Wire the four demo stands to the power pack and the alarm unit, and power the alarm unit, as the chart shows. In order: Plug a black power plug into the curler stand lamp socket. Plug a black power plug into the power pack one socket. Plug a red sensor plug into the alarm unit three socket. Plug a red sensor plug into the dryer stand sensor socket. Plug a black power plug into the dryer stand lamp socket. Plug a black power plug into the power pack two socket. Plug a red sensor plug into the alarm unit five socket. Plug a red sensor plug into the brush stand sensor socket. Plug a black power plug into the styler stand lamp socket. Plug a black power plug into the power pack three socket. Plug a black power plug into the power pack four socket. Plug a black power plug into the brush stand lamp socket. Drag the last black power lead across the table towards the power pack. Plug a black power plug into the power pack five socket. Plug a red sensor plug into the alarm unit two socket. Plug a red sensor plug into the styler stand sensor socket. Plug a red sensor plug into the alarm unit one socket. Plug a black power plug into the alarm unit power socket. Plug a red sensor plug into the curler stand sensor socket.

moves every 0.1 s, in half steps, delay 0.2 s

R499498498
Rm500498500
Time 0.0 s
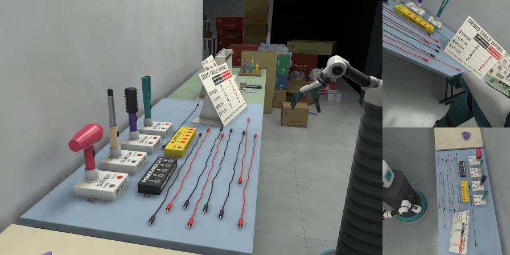C520 R635606614500600500413500550096t515488623i521606624m504606625r487607622l472604602e731585603

Ri498500500m500481499r500489501l500498501
Ri496500500m500456485r500458494l502476507
Ri495500500m502445462r502437467l506446496
Rm502459456r503449447l507439468
Ri498500500m502482469r502477457l505461455
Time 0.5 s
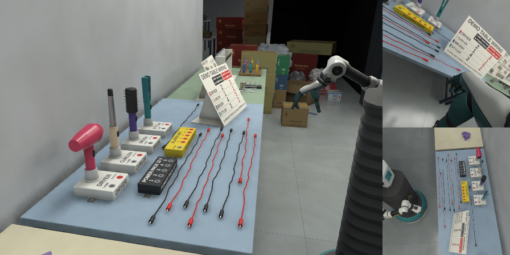C520 R635606614500600500413500550086t515488623i518605624m504572617r487577620l473589608e731585603

Rl501489465
Rm500499494r500500496l500500486
Rm500500495r500500498l501500497
Rr500500498l501500498 B502502504
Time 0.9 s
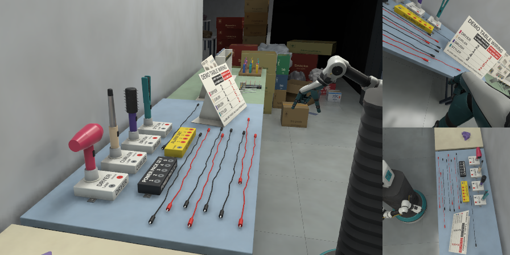C520 R635606614500600500413500550072t515488623i516605624m506543578r490539571l478538563e731585603

Rr500500498 B508508513
Rr500500498 B515516526
Rr500500498l500500499 B523524539
Rl500500499 B529532550
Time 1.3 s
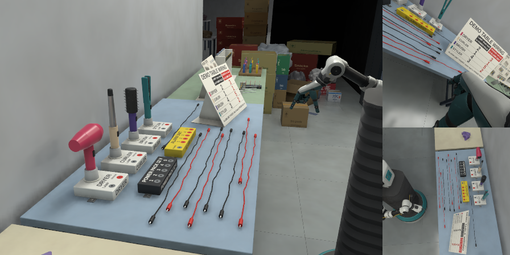C520 R631605612499600500412500548072t515488623i515605624m506543574r490539569l479538562e728585603

B534538560
Rr500501499l500501499 B538542567
B540545572
B542549577
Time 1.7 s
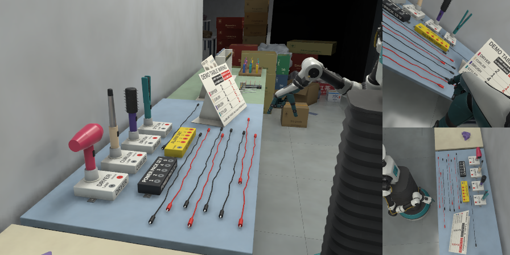C520 R593606591500600500405500531072t515488623i515605624m506543574r490540567l479539560e689586599

B542549577
B541547574
B540545571
B535539563
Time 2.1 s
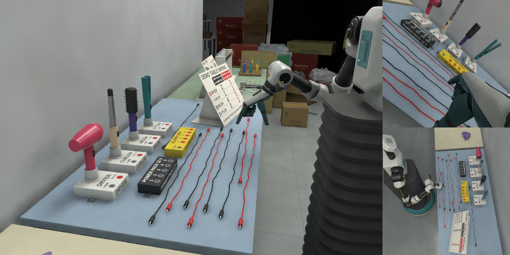C520 R559606561500600500401500511072t515488623i515605624m506543574r490540566l479539560e657585590

B531534554
B525528545
B518520532
B511512520
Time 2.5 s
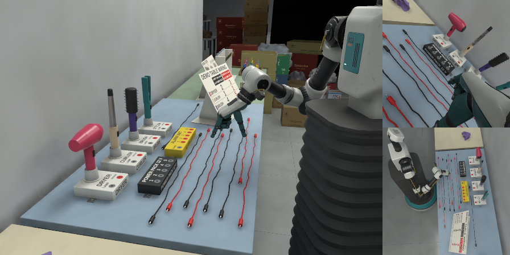C520 R534606528501600500400501493072t515488623i515606624m506543574r490540566l479539560e623585575

hold
hold
hold
hold
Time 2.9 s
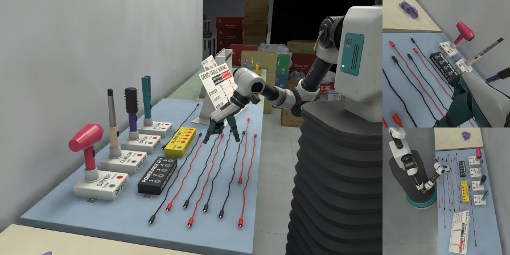C520 R529606518500600500401500488072t515488623i515606624m506543574r490540566l479539560e612584568

hold
hold
hold
hold
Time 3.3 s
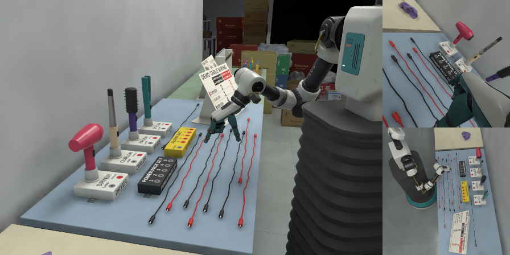C520 R529606519500600500401500488072t515488623i515605624m506543574r490540566l479539560e612585567

hold
hold
R501498494
R500498490494502499500
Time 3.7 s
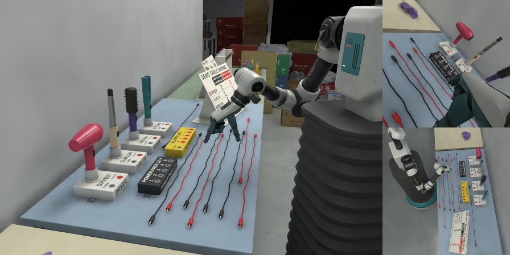C520 R529606519500600500401500488072t515488623i515605624m506543574r490540566l479539560e612585567

R500496487489504498500
R501498484486504498500
R503498480482506496500
R502496476476508495500
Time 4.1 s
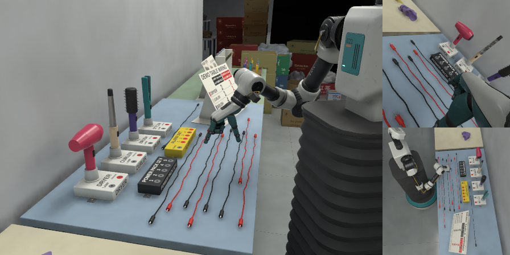C520 R529605516501600493401500490072t515488623i515605624m506543574r490540566l479539560e612585567

R501494472472510493500
R503492468466512491500
R502490463462516489500
R501486464458518487500
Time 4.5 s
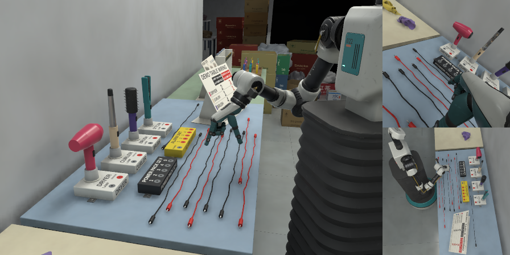C520 R529605511504597477400503496072t515488623i515605624m506543574r490540566l479539560e612585568

R499480463454520485500
R499476466448524481500
R497472467444526479500
R493466470441530475500
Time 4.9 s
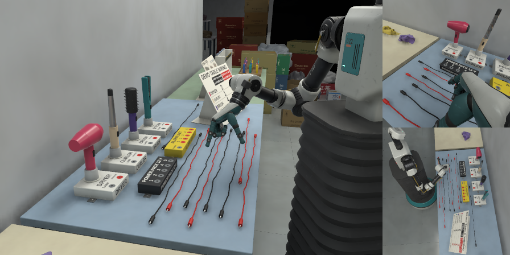C520 R530601502508581443402516508072t515488623i515605624m506543574r490540566l479539560e613584569

R488458474437532470500
R484454482435534467500
R477452493429538463500
R470448503426540458500
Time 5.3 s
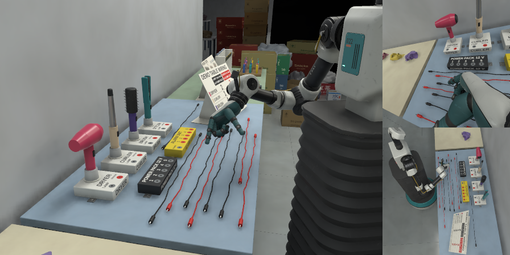C520 R528593496506552415409538517072t515488623i515605624m506543574r490540566l479539560e614584570

R464448515425540454500
R455448529423544451500
R448454544420546448500
R442460559415546444500
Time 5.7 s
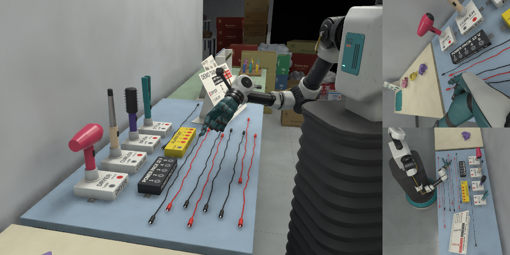C520 R520581498487502401431572511072t515488623i515605624m506543574r490540566l479539560e615583571

R438470574412548444500
R436480588411548442500
R436490601408548442500
R439502614405550441500
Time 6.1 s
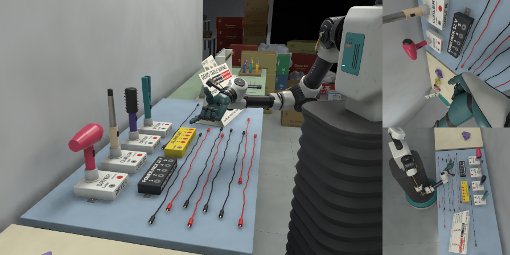C520 R504571515442457431468590471072t515488623i515606624m506543574r490540566l479539560e616581574

R441512625405552444500
R446520631405554447500
R454528635404556453500
R463532636405560457500
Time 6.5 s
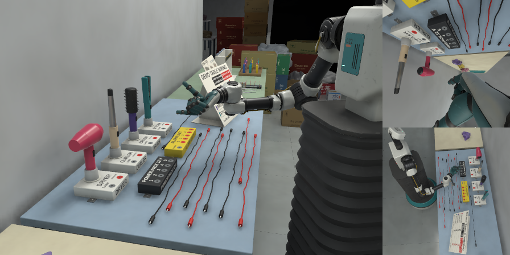C520 R492573540411458482482569430072t515488623i515606624m506543574r490540566l479539560e617580575

R471534637405562461500
R481532630407562470500
R489532624411564475500
R497530612415564477500
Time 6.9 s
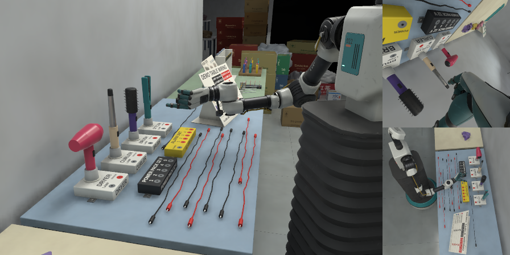C520 R484583576410501545456512411072t515488623i515606624m506543574r490540566l479539560e616578578

R504524598422562484500
R511522587426564488500
R517520575433562491500
R521518564437558493500
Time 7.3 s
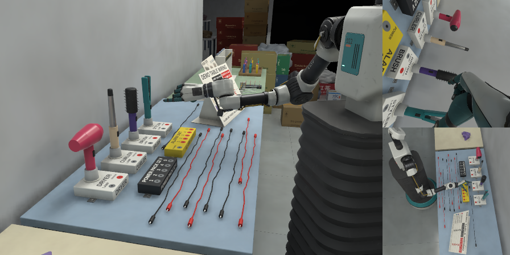C520 R486592599440546565421475444072t515488623i515606624m506543574r490540566l479539560e613575580

R525518556441556495500
R528516547446556495500
R529514538451554495500
R530514530454552495500
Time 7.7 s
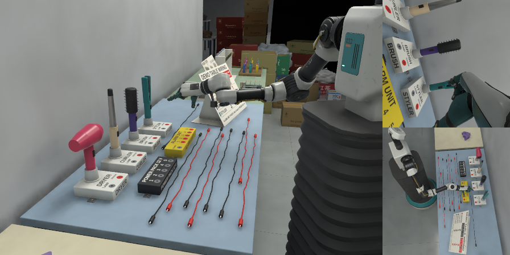C520 R491598610465573558407465487072t515488623i515606624m506543574r490540566l479539560e611573582

R532512526456550495500
R532512519462548496500
R532510513466544495500
R533510510471542495500
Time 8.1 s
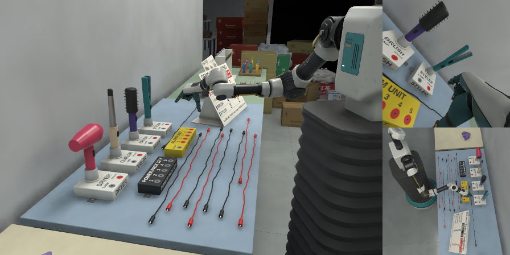C520 R499603617488592537411473538072t515488623i515606624m506543574r490540566l479539560e608570585

R529506508474538495500
R526506505476536495500
R526504501479532496500
R523502500484528495500
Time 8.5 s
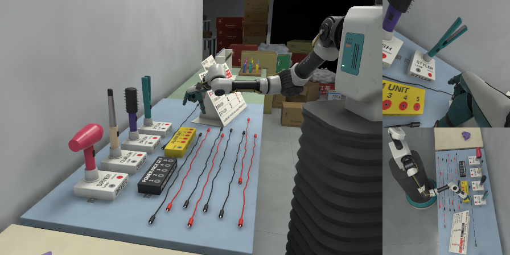C520 R506606618499598519426486566072t515488623i515606624m506543574r490540566l479539560e606568586

R520500500486524495500
R517500500489520496500
R514498499490516497500
R512498499493512498500
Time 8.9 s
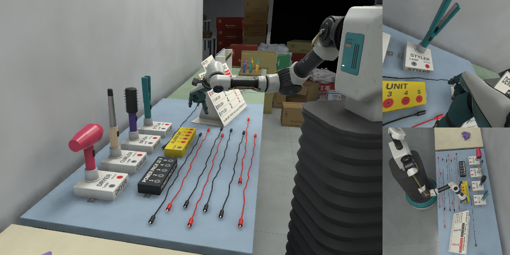C520 R510607618504600508438496579072t515488623i515606624m506543574r490540566l479539560e605567586

R508498497496508498500
R505498496
R503496498500502500500
hold
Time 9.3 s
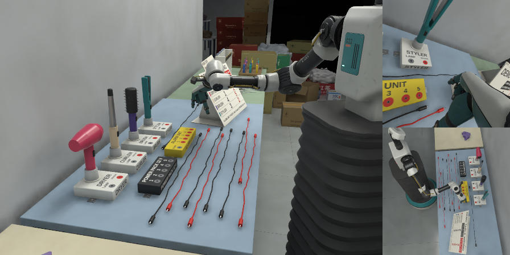C520 R512607618506600504444500583072t515488623i515606624m506543574r490540566l479539560e604566587

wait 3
R500496497
R501494494
hold
hold
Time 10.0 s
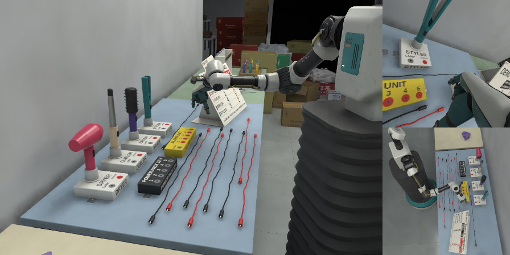C520 R512607618506600504444500583072t515488623i515606624m506543574r490540566l479539560e605566587

hold
R502492499t500508502i500493502
R502488499t500512501i500489501
R500484497t500511501i500488501
R500486497t500510498i500488495
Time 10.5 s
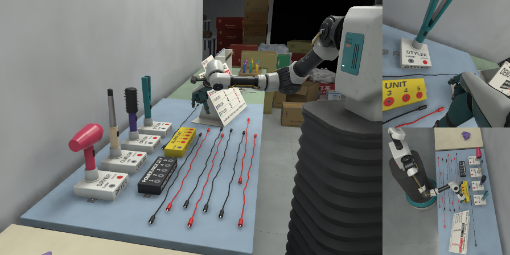C520 R512606618506600504444500583066t515492624i515601625m506543574r490540566l479539560e605566587

R501496494502500499500t500509493i500488487
R502508496t500512486i500487483
R502516496500500497500t501511484i501490487
R502520496t501512488i501491494
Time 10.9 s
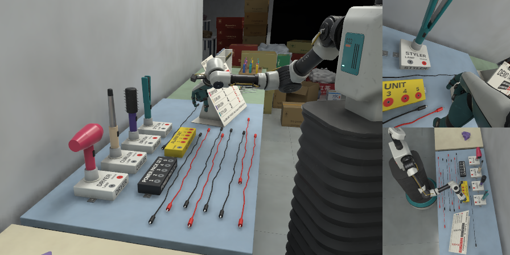C520 R513605617506600504444500583041t515507621i516583617m506543574r490540566l479539560e604566587

R501524494502500499500t500505495i500497499
R500526497502500499500t500503498i500497500
R500528497503500498500t500502499
R500530497503500498500t500509498i501492497m500500498r500500498l500500498
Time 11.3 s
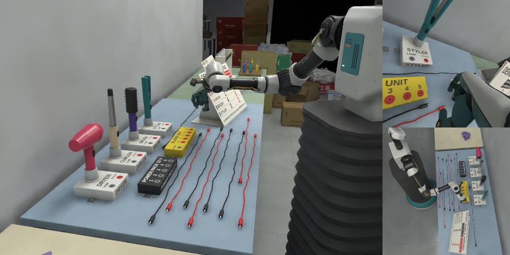C520 R513610617507600505444500583025t516519607i516573608m506543574r490540566l479539560e604570584

R501534494502500496500t500502500i500497499m501500500r500500499l500500499
R502534496502500496500t501508498i502491497m500500498r500500498l500500498
R500532497t500498501i499504502m500500501r500500501l501500501
R500532497503500498500t500498501
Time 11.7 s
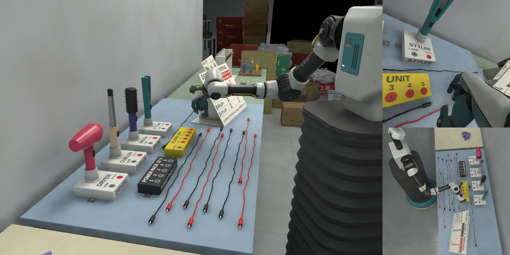C520 R513617617510599506444500583017t516524605i517568606m506543573r490540565l478539559e602573580

R500532497503500498500m500500502
R500532497503500498500
R500532497
R502528499503500498500
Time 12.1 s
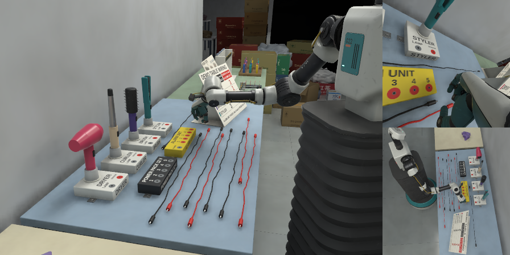C520 R513625617512599508444500583020t516523606i517572608m506543574r490540566l479539559e600577574

R502526499
R500522497500500497500
R502518496
R500516497502500499500
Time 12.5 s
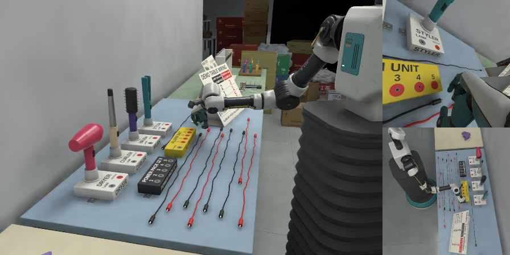C520 R513631617514599509444500583020t516522606i517572608m506543574r490540566l479539559e599579571

R502514499
R502510499
R502508499
R500508497
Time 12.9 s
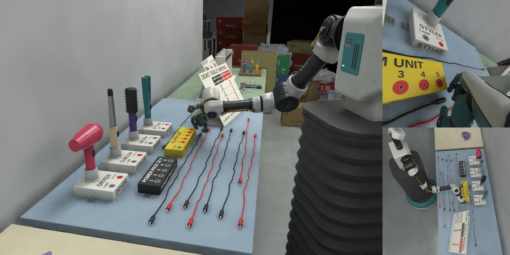C520 R513635617515598509444500583020t516522606i517572608m506543574r490540566l479539559e597580569

R500506497
R502504499
R502502499
hold
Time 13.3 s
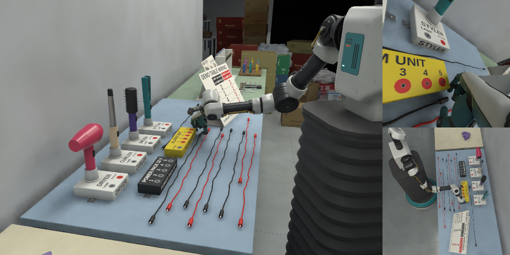C520 R513638617515598509444500583020t516522606i517572608m506543574r490540566l479539559e597580568

hold
hold
R503504500501504502500
R504512499501506502500
R504514499
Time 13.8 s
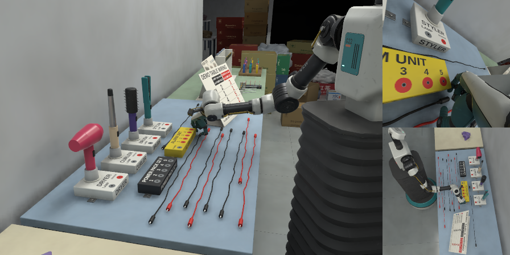C520 R513638617515598509444500583020t516522606i517572608m506543574r490540566l479539559e597581567

R503510498
R502506499
hold
hold
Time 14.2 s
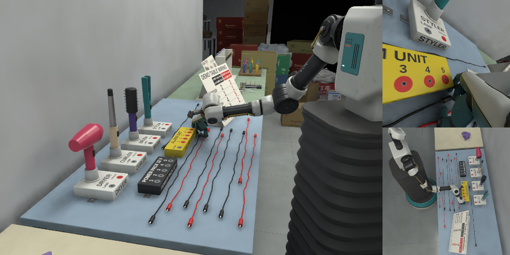C520 R513641617514599509447500584020t516522606i517572608m506543574r490540566l479539559e596581566

hold
Rt501505500i501495500
hold
hold
Ri500496501
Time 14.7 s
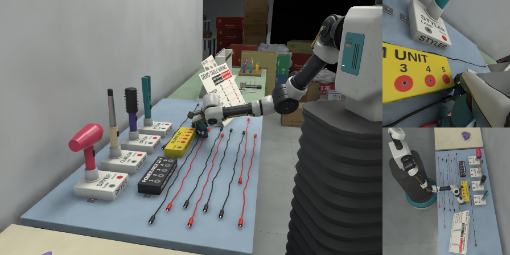C520 R513642617514599510447500584019t517523607i517571607m506543574r490540566l479539559e596581566

Ri500496501
Rt500502500i500496501
Rt500503500i500495500
Rt500504500i500495500
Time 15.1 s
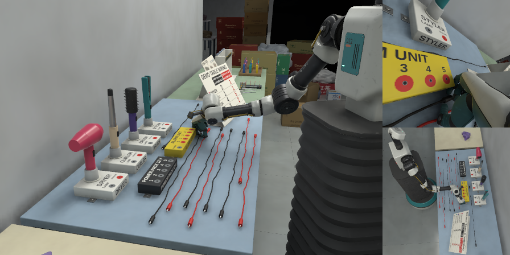C520 R513642617514599509446500584012t517527607i518565608m506543574r490540566l479539559e596581566

Rt500504500i500495500
Rt500499500i500495501
Rt500501499i500498499m500500499
Rt501504498i501497498m500500497r500500497l500500498
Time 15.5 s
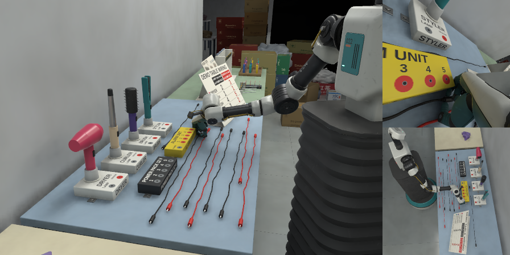C520 R513642617514599510446500584005t517531607i518559608m506543574r490540566l479539559e596581566

Rt501507497i501496497
Rm500500497r500500497l501500497
Rt500506498i501494498m500500497r500500497
Rm500500497r500500497l501500498
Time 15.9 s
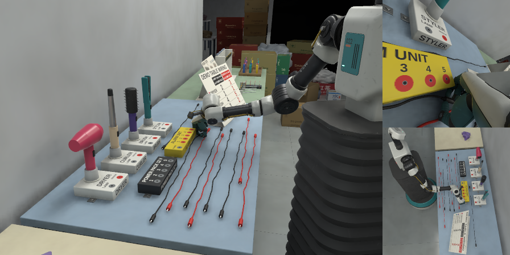C520 R513642617514599509446500584003t518533606i519557607m506543572r490540564l479539558e596581566

Ri501493498m500500497r500500497l500500498
Rt500505498i501493497m500500497r500500497l500500498
Rt500506498m500500497l500500498
R502496499t501507497i502491495m500500497r500501498l500501498
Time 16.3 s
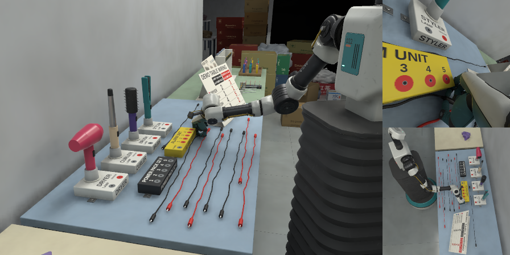C520 R513642617514599510446500584001t518534606i519557607m506543568r490540561l479539555e596581566

R502484499t501512494i503487492m500501498
R503470498500498500500t502514493i503485491m500501498r500501498l500501498
R505450496500490500500t501515493i503485491r500501498
R509438496500482500500t501514493m500501499l500501499
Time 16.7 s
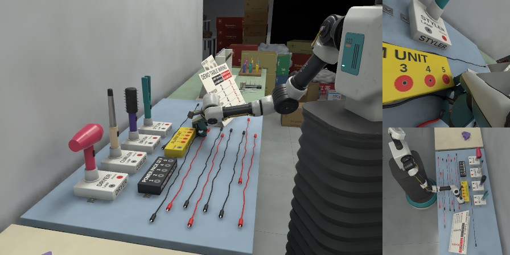C520 R513640617514599509446500584000t518535605i519556607m506544564r490541558l479540553e597581567

R521424491500472500500t501512494i503486491m500501499r499501499l500501499
R535426483500466500500t501514493i503485490r499502499
R547468472500462500500
R550518470499460498500
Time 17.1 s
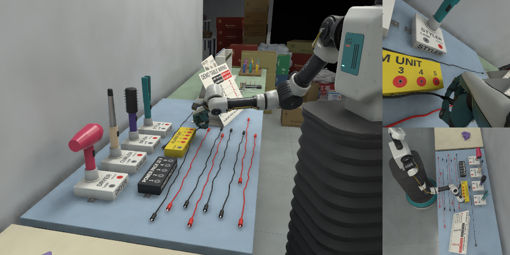C520 R515629616513599511437499577000t518535605i519556608m506545563r490541556l478541551e605578575

R540556477499464498500
R520568487499470498500
R508562494498482501500t501512495i502486491
R502542496t500507498i501490494
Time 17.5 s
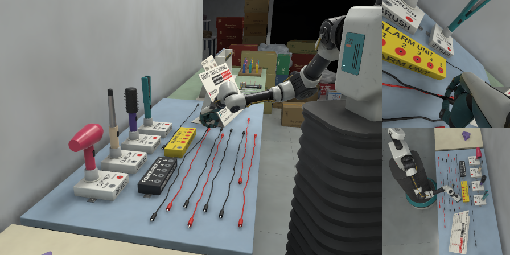C520 R524630611510598515418499557000t518535606i519556608m506545563r490543556l478542551e620572585

R500520497500498500500t500505498i501492495
hold
hold
hold
